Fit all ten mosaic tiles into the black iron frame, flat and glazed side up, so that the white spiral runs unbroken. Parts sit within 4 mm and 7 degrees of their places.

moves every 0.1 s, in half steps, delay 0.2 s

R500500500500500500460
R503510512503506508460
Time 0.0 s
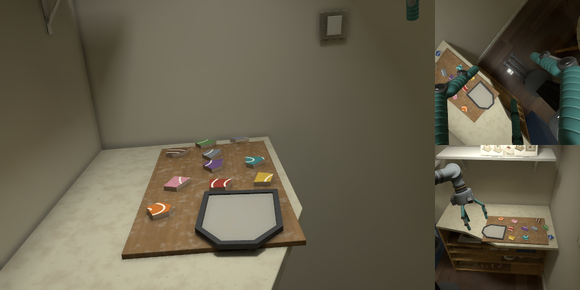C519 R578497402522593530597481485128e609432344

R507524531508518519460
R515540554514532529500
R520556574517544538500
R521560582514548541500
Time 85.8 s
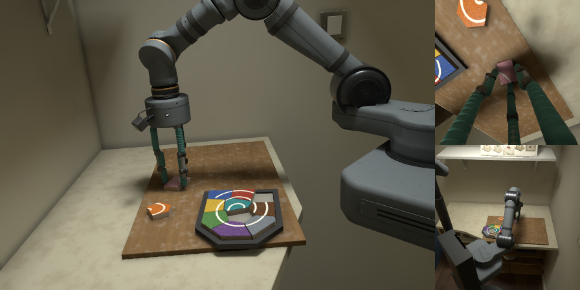C519 R467587456500600500400500491045e520489450

R500500500500500500504
hold
R500498500
R500490500
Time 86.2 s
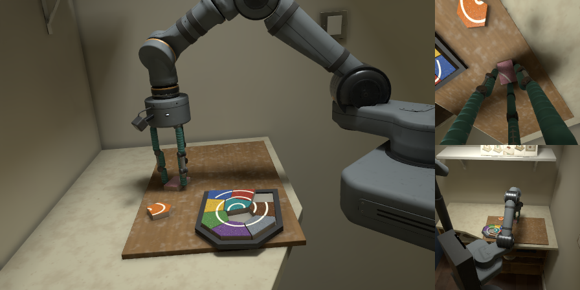C519 R467587456500600500400500491045e520489450

R500480500
R500470502
R500464502
R500476500
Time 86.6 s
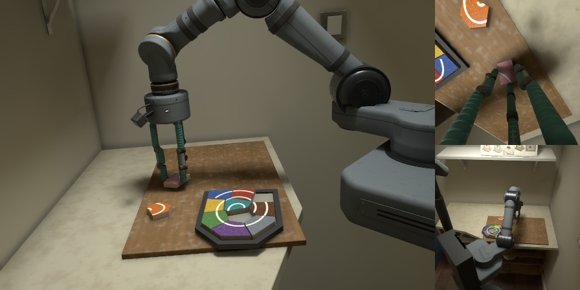C519 R467583456500600500400500491045e521488450

R500492498
hold
hold
R504492496505482510500
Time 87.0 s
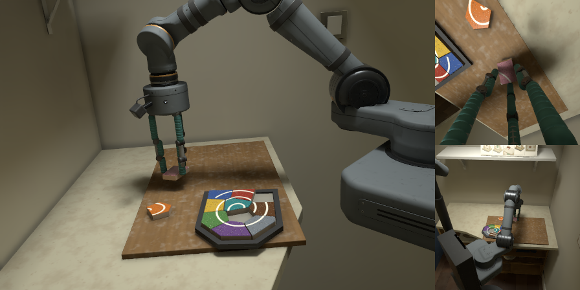C519 R467580456500600500400500491045e522487450

R509484493512462521500
R519476488518440528500
R528474482524424528500
R534476477528418524500
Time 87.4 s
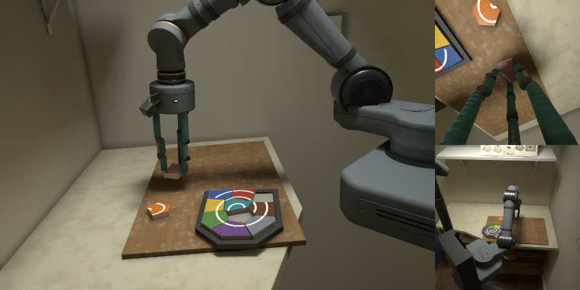C519 R469577454486599506407489464045e533480448

R541478471531416519500
R545484470530418507500
R547488468529420494500
R545492468527420486500
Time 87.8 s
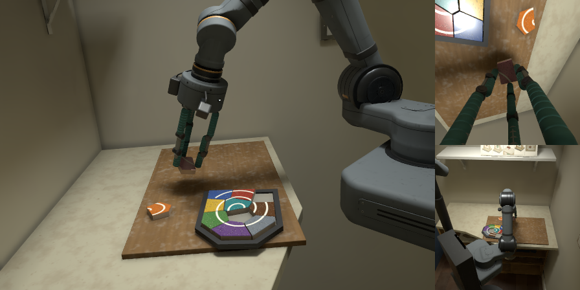C519 R478572449465593513448492415045e553472445

R547496468524420480500
R549498468520420476500
R549500468518420473500
R551502466514418473500
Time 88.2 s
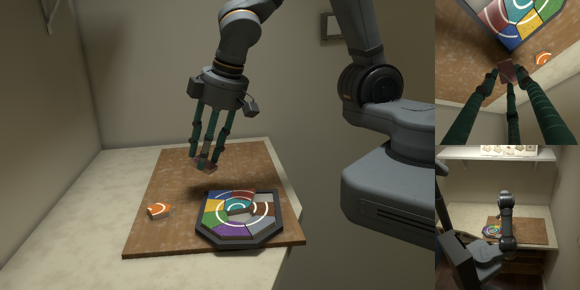C519 R488571442469595510507513401045e560470444

R551502466511418471500
R551504466508416473500
R549508466506416474500
R549510466504416476500
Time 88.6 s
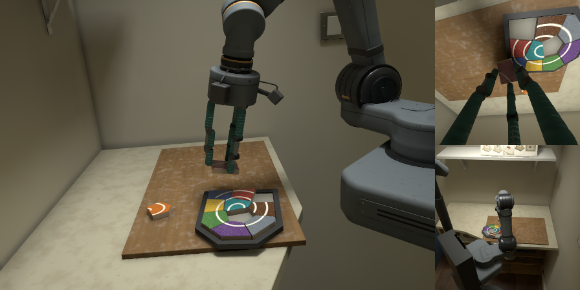C519 R499571435483598505567515427045e561469444

R549512466502416478500
R549518468500414482500
R547522470499414486500
R536522477499422492500
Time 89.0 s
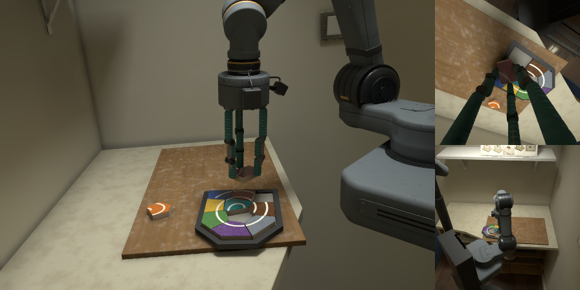C519 R510574427496600501598504482045e560469442

R526522482498434496500
R515520489498454498500
R508514495500472500500
R504508498500488500500
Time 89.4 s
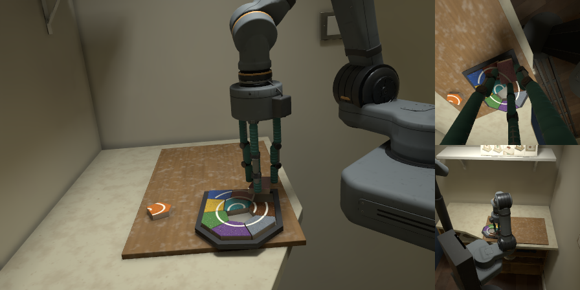C519 R516579423500600500595500531045e559470441

R500502500
R500500502500500500500
hold
R500500500
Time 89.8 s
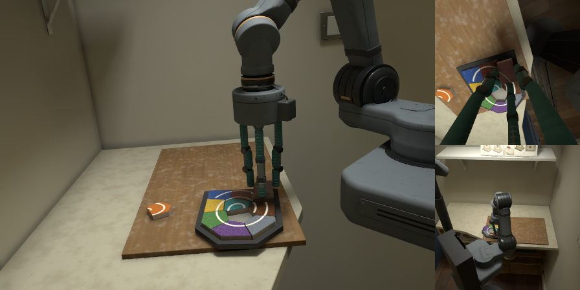C519 R516580423500600500593500536045e559470441

R500502500
R498506500
R500508500
R500508500
R500508500
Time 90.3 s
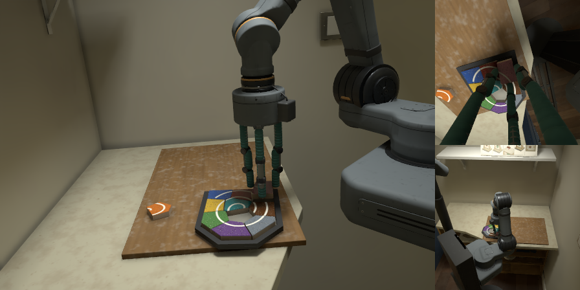C519 R516581423500600500593500536045e558470440

R500510500
R500510500
R500508500
hold
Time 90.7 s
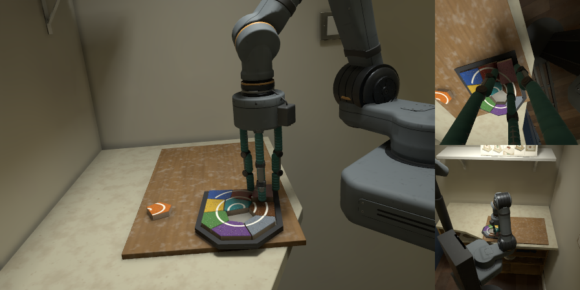C519 R516583423500600500593500536045e557470440

R500500500500500500510
R500500500500500500506
hold
hold
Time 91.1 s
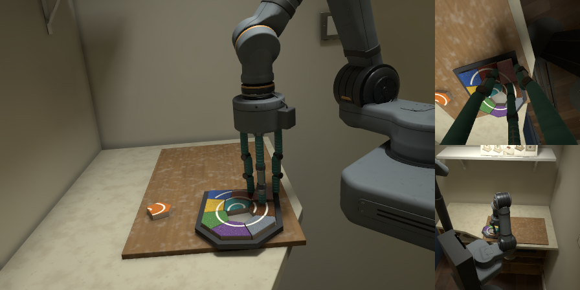C519 R516584423500600500593500536047e557471440

hold
hold
R500486500
R494470499500498500514
R472456500502492504500
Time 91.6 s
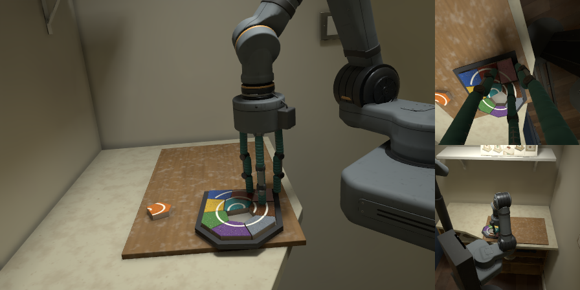C519 R516584423500600500593500536051e558470440

R444452499503482508500
R412456496506468519500
R390466497510458529500
R380478498513456533500
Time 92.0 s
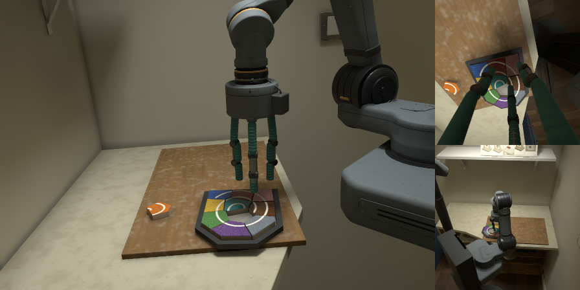C519 R508574423495600501589504545065e558470440

R376490497513456531500
R374502497513456515500
R380512498510456497500
R400524497506460482500
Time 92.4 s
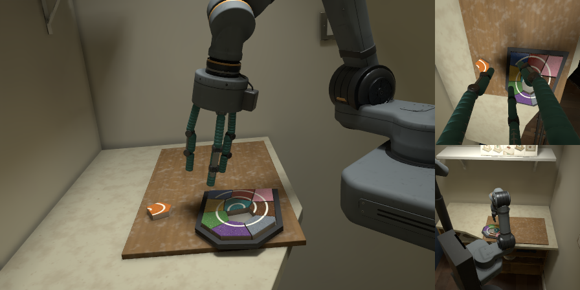C519 R482570422473596504567515572065e548472436

R424532497502466472500
R454532498499476468500
R476528498497486470500
R492516499497492484500
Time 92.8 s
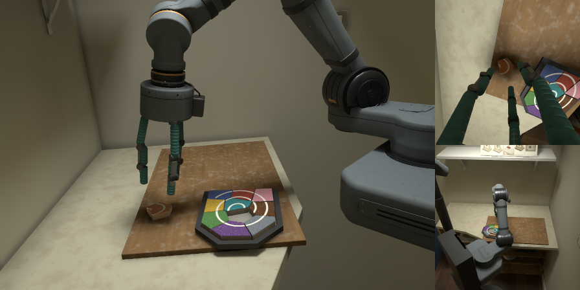C519 R462575422489599502546503589065e522483432

R498504500498498496500
hold
hold
R500516500
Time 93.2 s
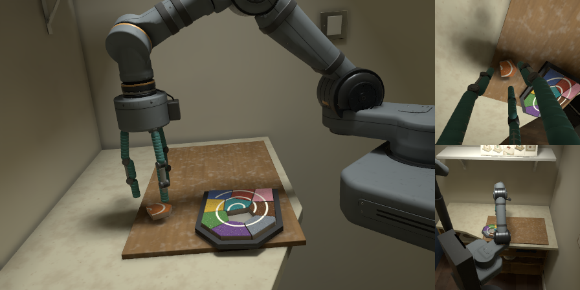C519 R461578422500600500542500591065e516487431

R502530500500500500495
R502536500
R502534500500498500492
R500526500
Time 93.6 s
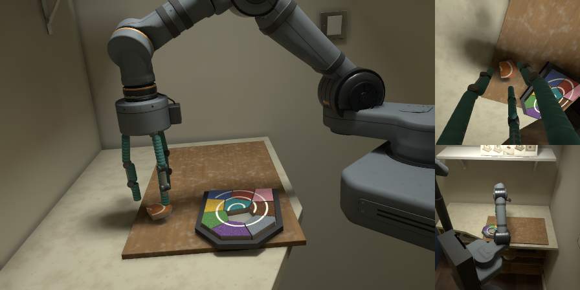C519 R461582422500600500542500591061e515488431

R500514500500500502484
hold
R500498500
hold
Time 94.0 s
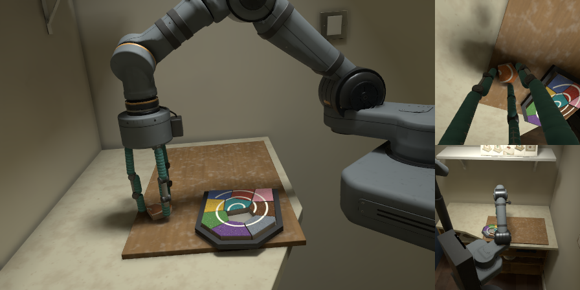C519 R461587422500600500542500591049e514489431

hold
R500498500500500500493
R500498500500500500504
R500500500
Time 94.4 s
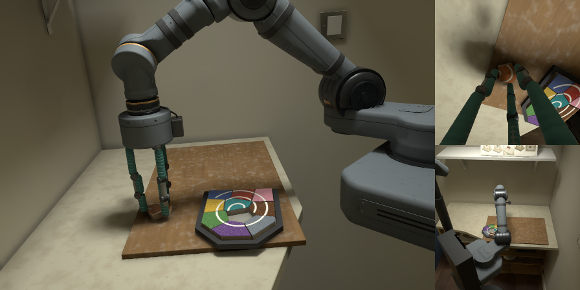C519 R461587422500600500542500591045e515489431

R500500500
R500490500
R500480500
R502470500
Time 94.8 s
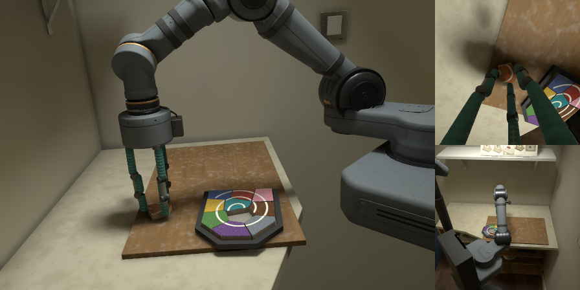C519 R461586422500600500542500591045e515489431

R500466500
R500476500
R500492500
hold
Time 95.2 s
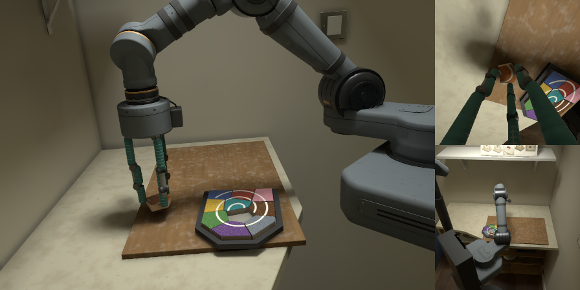C519 R461580422499600500542501591045e516487431

R500500500
R502498498500504500500
R508490495501518510500
R519480492502536522500
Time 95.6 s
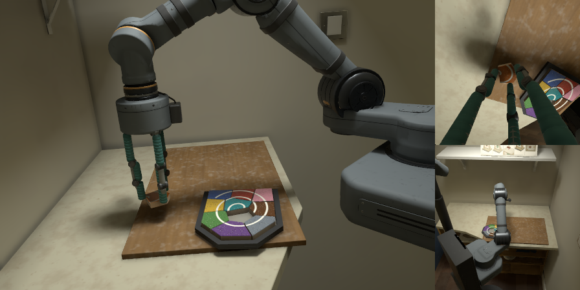C519 R461580422500600500542500591045e516487431

R535474487497556530500e589456512
R548474484493570532500e599458513
R558480479488576527500
R565486473482578521500
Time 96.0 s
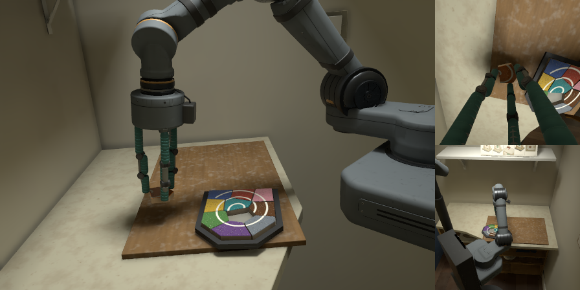C519 R466576419482598502568511573045e534478432

R573492472477582510500
R579498471474584496500
R583504471475586484500
R583512469478588474500
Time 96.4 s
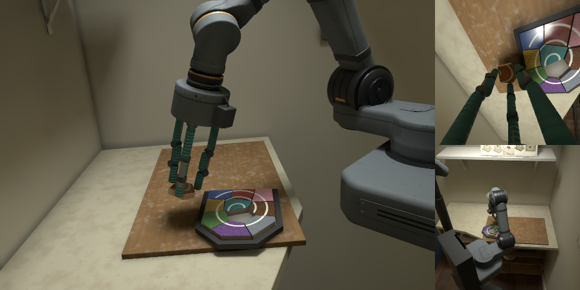C519 R481573414471596503594528520045e549472434

R577518472483584468500
R562524475486576471500
R544524482492560477500
R527522490497540484500
